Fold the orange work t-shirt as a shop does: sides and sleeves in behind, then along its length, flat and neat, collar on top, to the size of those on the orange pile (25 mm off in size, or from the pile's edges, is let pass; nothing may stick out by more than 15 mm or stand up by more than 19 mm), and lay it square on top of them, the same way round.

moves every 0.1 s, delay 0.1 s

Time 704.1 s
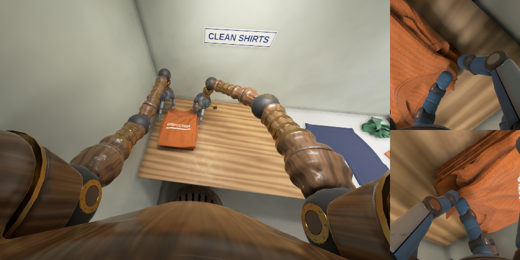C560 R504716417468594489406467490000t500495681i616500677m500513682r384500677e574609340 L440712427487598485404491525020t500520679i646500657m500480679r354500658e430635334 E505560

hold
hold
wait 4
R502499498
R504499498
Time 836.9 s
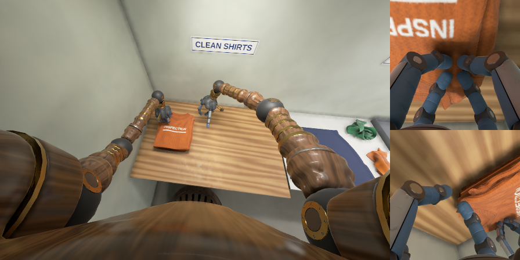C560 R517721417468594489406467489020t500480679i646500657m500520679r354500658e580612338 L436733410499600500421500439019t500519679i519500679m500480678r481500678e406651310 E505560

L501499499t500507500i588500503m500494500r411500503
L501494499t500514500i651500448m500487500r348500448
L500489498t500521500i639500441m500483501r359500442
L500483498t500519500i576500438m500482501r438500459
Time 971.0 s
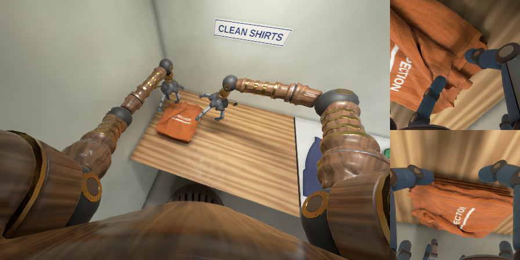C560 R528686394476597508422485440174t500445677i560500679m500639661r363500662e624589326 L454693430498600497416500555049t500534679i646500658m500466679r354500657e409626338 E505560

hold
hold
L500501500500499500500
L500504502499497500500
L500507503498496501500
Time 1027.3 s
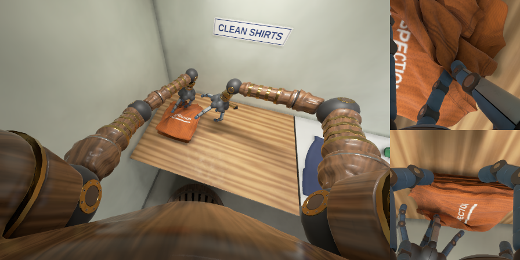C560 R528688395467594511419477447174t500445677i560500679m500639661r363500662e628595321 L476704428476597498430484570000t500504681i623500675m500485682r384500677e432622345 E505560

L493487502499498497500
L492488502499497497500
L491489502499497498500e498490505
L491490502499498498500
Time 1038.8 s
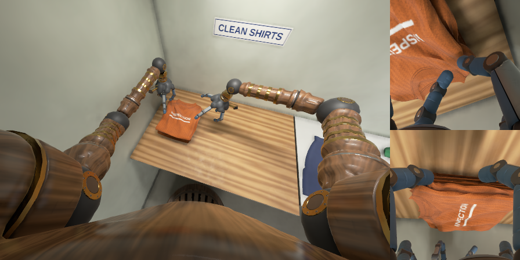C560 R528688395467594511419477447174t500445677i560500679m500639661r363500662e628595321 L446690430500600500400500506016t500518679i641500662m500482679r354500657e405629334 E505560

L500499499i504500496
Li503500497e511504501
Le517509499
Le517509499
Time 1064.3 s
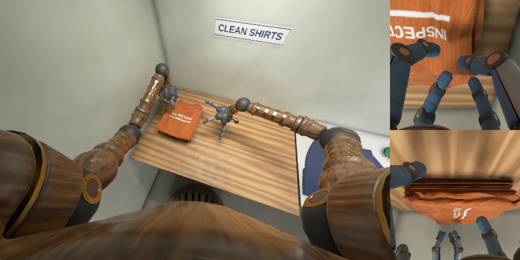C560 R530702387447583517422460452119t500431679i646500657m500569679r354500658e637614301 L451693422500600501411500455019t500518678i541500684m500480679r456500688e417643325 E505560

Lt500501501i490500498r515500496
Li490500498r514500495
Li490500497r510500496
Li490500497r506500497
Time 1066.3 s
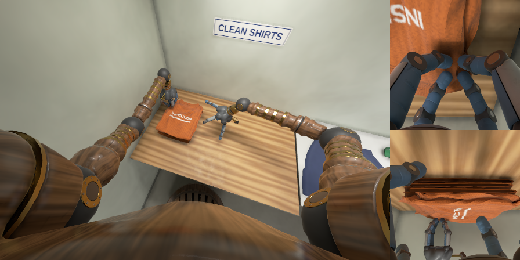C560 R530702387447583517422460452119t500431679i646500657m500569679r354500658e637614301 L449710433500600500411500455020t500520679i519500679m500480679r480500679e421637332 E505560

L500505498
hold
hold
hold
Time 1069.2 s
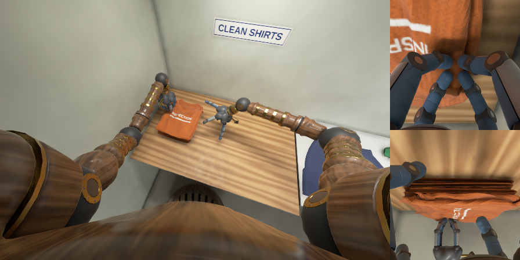C560 R530702387447583517422460452119t500431679i646500657m500569679r354500658e636614301 L446709424500600501411500455019t500520679i519500679m500481679r480500679e417645323 E505560

L498483492
L496489487
L494494485
L494497485
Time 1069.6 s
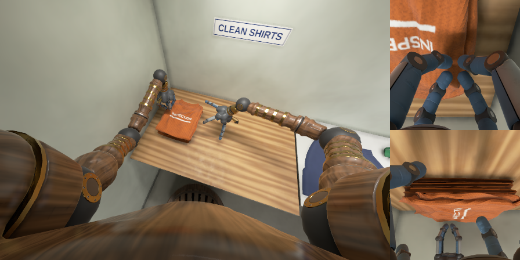C560 R530702387447583517422460451119t500431679i646500657m500569679r354500658e636614301 L445702421500600501411500455019t500520679i519500679m500481679r480500679e415646321 E505560

L494500485
L495503486
L498509491
L500514495
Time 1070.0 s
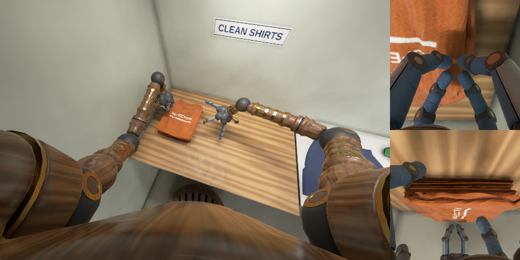C560 R530702387447583517422460452119t500431679i646500657m500569679r354500658e637614301 L443702415500600501411500455019t500520679i519500679m500481679r480500679e414650315 E505560

L501515498
L501514499
L500512499
L500510499
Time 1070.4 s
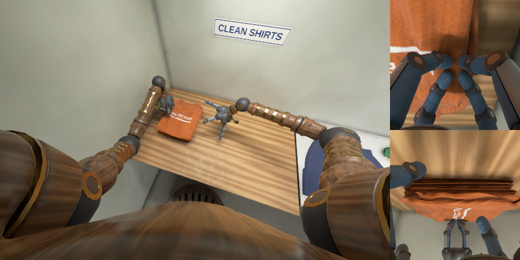C560 R530702387447583517422460452119t500431679i646500657m500569679r354500658e636614301 L444709414500600500411500455019t500520679i519500679m500481679r480500679e415652314 E505560

L500508499
L500506498
hold
R499500499
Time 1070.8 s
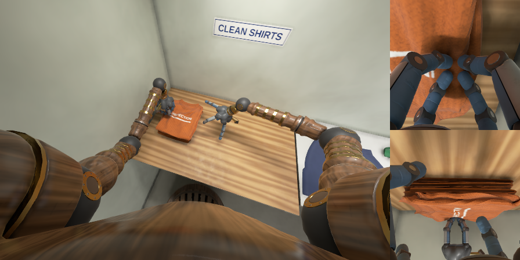C560 R530702387447583517422460451119t500431679i646500657m500569679r354500658e636614302 L444712414500600501411500455018t500520679i519500679m500482678r480500679e415652314 E505560

hold
hold
hold
L499494498
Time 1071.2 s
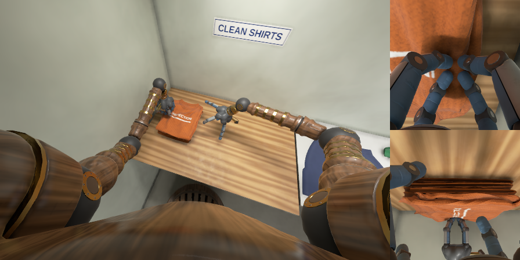C560 R530702387447583517422460452119t500431679i646500657m500569679r354500658e636614302 L444712414500600501411500455018t500520679i519501679m500482678r480500679e415652314 E505560

L499486498e496495506
L499481499
L499479498
L498483493
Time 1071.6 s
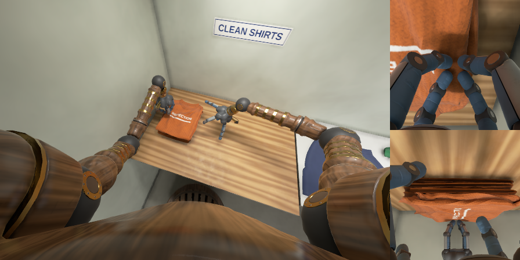C560 R530702387447583517422460452119t500431679i646500657m500569679r354500658e637614301 L444706414500600501411500455019t500520679i519500679m500481679r480500679e414651314 E505560

L496489488
L494494485
L494497485
L494500485
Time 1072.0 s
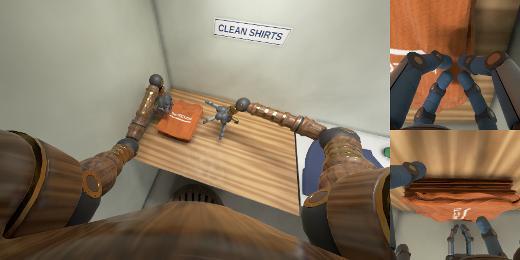C560 R530702387447583517422460452119t500431679i646500657m500569679r354500658e636614301 L442702409500600501411500455019t500520679i519500679m500481679r480500679e413653311 E505560

L494503486
L497509491
L500514496
L501516498
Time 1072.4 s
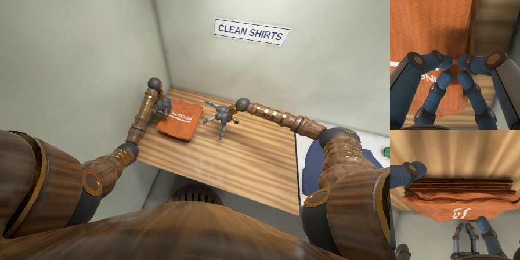C560 R530702387447583517422460452119t500431679i646500657m500569679r354500658e637614302 L440704405500600501411500455019t500520679i519500679m500481679r480500679e413656306 E505560

L501514499
L500512499
L500510499
L500507498
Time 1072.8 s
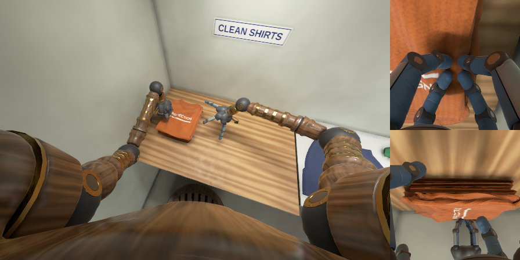C560 R530702387447583517422460452119t500431679i646500657m500569679r354500658e636614301 L440711405500600500411500455019t500520679i519500679m500481679r480500679e414657304 E505560

L500505499
L500504499
hold
hold
L500493498
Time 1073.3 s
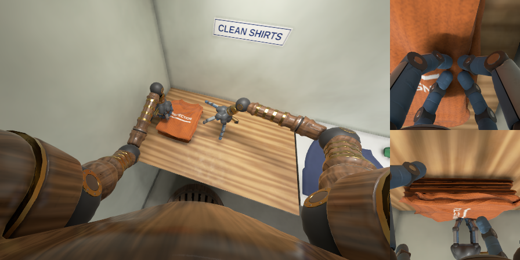C560 R530702387447583517422460452119t500431679i646500657m500569679r354500658e636614302 L440712405500600501411500455018t500519679i519500679m500481678r480500679e414658304 E505560

L500485498
L500480499
L499479498
L497483494
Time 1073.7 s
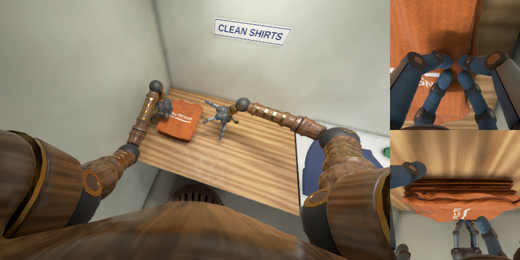C560 R530702387447583517422460452119t500431679i646500657m500569679r354500658e636614301 L441707404500600501411500455019t500520679i519500679m500481679r480500679e414657305 E505560

L495489489
L493494486
L493497486
L494500486
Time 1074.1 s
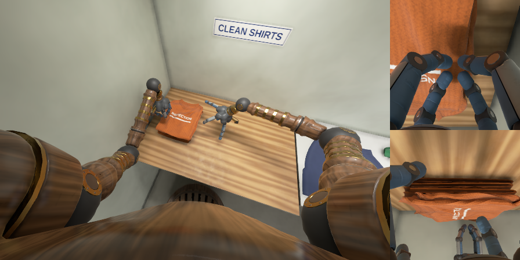C560 R530702387447583517422460451119t500431679i646500657m500569679r354500658e636614302 L439702401500600501411500455019t500520679i519500679m500481679r480500679e413658302 E505560

L494503487e497503493
L497509492
L500515496
L501516498
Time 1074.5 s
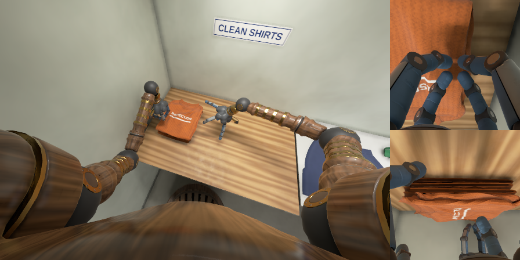C560 R530702387447583517422460452119t500431679i646500657m500569679r354500658e636614302 L437703396500600501411500455019t500520679i519500679m500481679r480500679e413661298 E505560

L501514499
L501511499
L501510499
L500508499
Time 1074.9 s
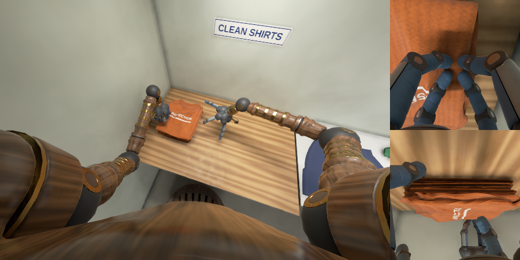C560 R530702387447583517422460452119t500431679i646500657m500569679r354500658e636614302 L437710396500600500411500455019t500520679i519500679m500481679r480500679e414662296 E505560

L500505499
L500503499
hold
hold
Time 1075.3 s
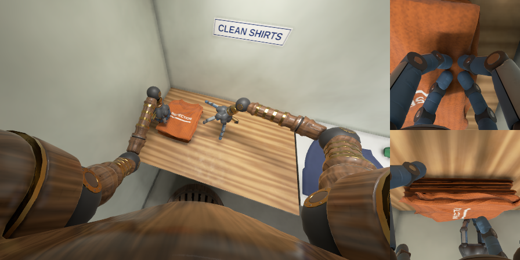C560 R530702387447583517422460452119t500431679i646500657m500569679r354500658e636614302 L437712396500600501411500455019t500520679i519500679m500481678r480500678e414662296 E505560

L500497499
L500492499
L500487500
L500483501
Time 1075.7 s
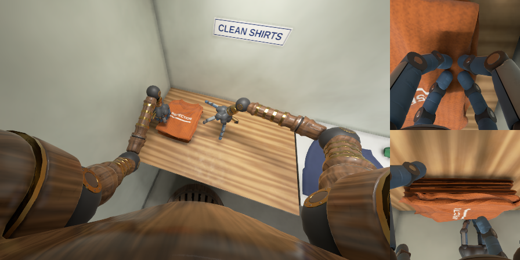C560 R530702387447583517422460452119t500431679i646500657m500569679r354500658e636614302 L437710396500600501411500455019t500520679i519500679m500481679r480500678e414662296 E505560

L500483501
L500487500
L500492500
hold
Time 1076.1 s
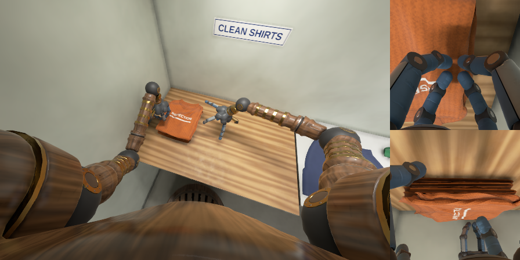C560 R530702387447583517422460452119t500431679i646500657m500569679r354500658e636614302 L438704397500600501411500455019t500520679i519500679m500481679r480500678e413661298 E505560

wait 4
L499500499
hold
hold
hold
L502499509
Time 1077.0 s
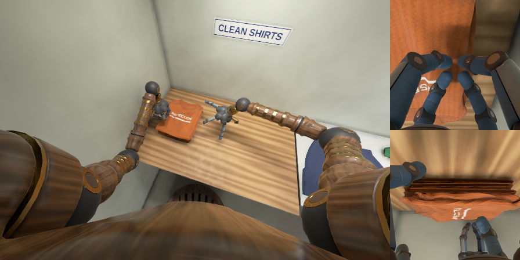C560 R530702387447583517422460452119t500431679i646500657m500569679r354500658e636614302 L437704397500600501411500455019t500520679i519500679m500481679r480500678e413660298 E505560

L505498519
L507498523
L507498522
L506498522
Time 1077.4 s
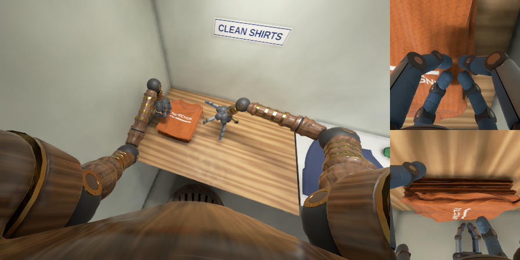C560 R530702387447583517422460452119t500431679i646500657m500569679r354500658e636614302 L439704404500600500411500455019t500520679i519500679m500481679r480500678e413657305 E505560

L506498522
L505498521
L506497521
L506497522
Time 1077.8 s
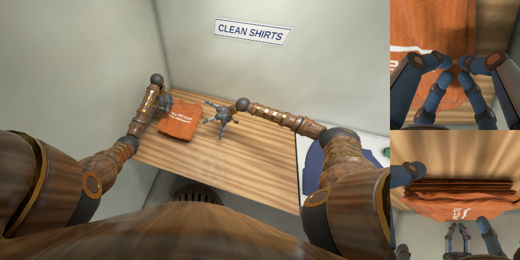C560 R530702387447583517422460452119t500431679i646500657m500569679r354500658e636614301 L442703414500600500411500455019t500520679i519500679m500481679r480500678e414651315 E505560

L506498522
L506498521
L506498521
L506497522
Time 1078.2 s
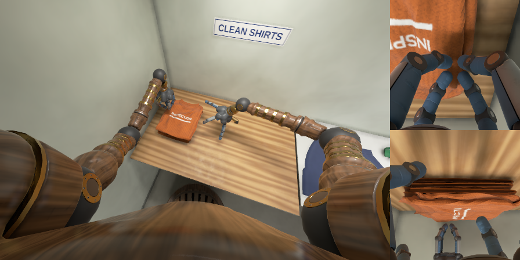C560 R530702387447583517422460452119t500431679i646500657m500569679r354500658e636614301 L445703424500600500411500455019t500520679i519500679m500481679r480500678e416644324 E505560

L506498522
L506498521
L505499520
L503505512
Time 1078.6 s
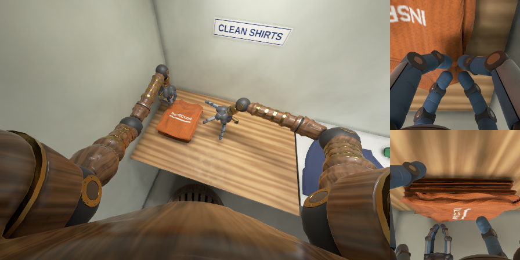C560 R530702386447583517422460452119t500431679i646500657m500569679r354500658e637614301 L448703434500600500411500455019t500520679i519500679m500481679r480500678e420636333 E505560

L502513502
L501516498
L501514498
L500513498
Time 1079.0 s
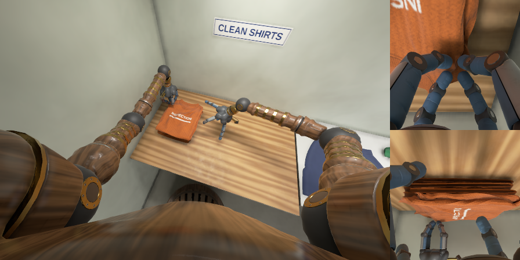C560 R530702386447583517422460452119t500431679i646500657m500569679r354500658e636614301 L449707438500600500411500455019t500520679i519500679m500481679r480500678e423633336 E505560

L500511498
L499508498
L499505498
hold
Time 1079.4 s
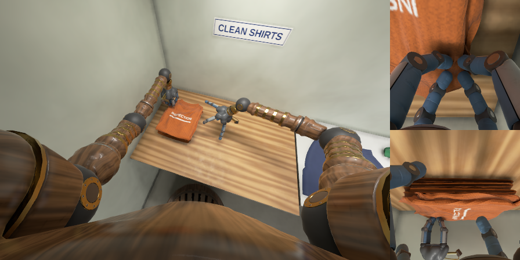C560 R530702386447583517422460452119t500431679i646500657m500569679r354500658e636614301 L449712438500600500411500455019t500520679i519500678m500481679r480500678e424634335 E505560

L499501499
L499494499e498494505
L499485499e496494504
L499478499
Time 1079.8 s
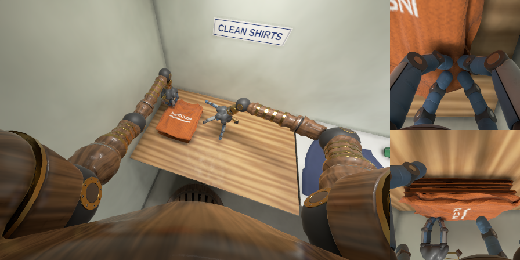C560 R530702387447583517422460452119t500431679i646500657m500569679r354500658e636614301 L449711438500600500411500455019t500520679i519500678m500481679r480500678e423633336 E505560

L500478497
L498483492
L496489488
L496493487
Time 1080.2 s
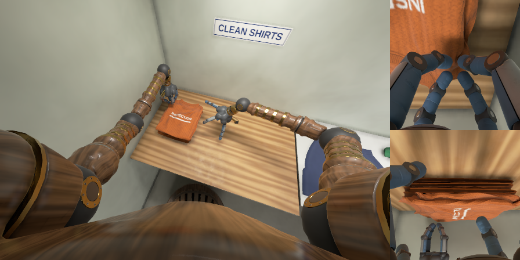C560 R530702386447583517422460452119t500431679i646500657m500569679r354500658e636614301 L449703436500600501411500455019t500520679i519500679m500481679r480500678e421634334 E505560

L495496487
L495500487
L496503488
L498510492
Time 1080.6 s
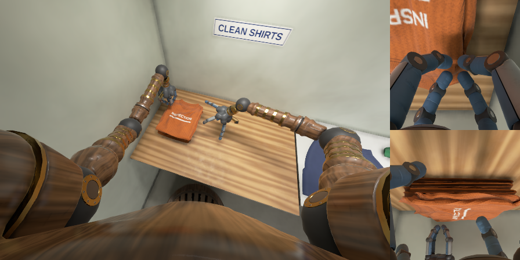C560 R530702386447583517422460452119t500431679i646500657m500569679r354500658e637614301 L447702431500600501411500455019t500520679i519500679m500481679r480500678e418638330 E505560

L500515496
L501515499
L501514499
L500512499
